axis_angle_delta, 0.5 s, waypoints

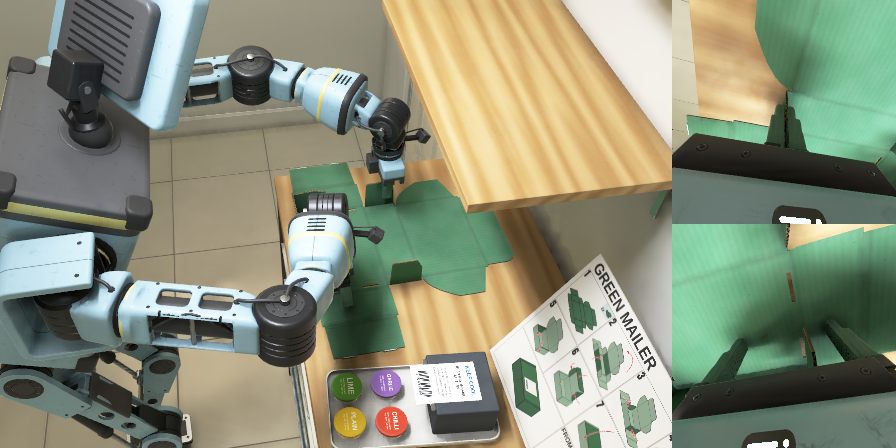R 518 -74 16, 14 0 -99, 2 -100 0, 110. L 659 134 43, 3 1 -100, 2 -100 -1, 2. Base. Camera 325 -985 1188, 13 67 -73, 98 -18 1

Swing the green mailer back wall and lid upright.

right position: 0.0 0.0 -1.8; rotation: -0.07 0.57 0.82 0.6; gripper: 11.0
left position: -0.8 0.1 0.9; rotation: 0.00 -1.00 -0.01 2.3; gripper: 0.3
base: 0.0 0.0 0.0
